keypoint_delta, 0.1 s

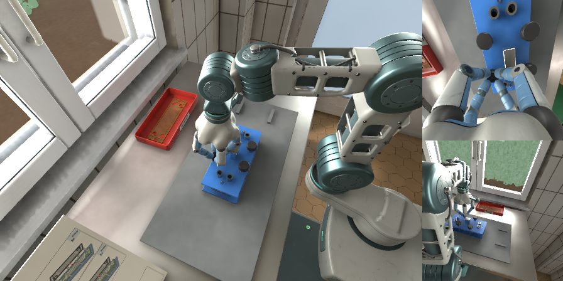R 7 541 347, -1 100 0, 19 0 -98, 18, tips 0 -19 157, 19 0 157, 0 18 157, -18 0 157. Base. Camera 1570, -1 81 59, 100 2 0

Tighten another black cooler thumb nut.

R500508500522500503479499497t500500501i501500501m500502501r499500501 B500500500
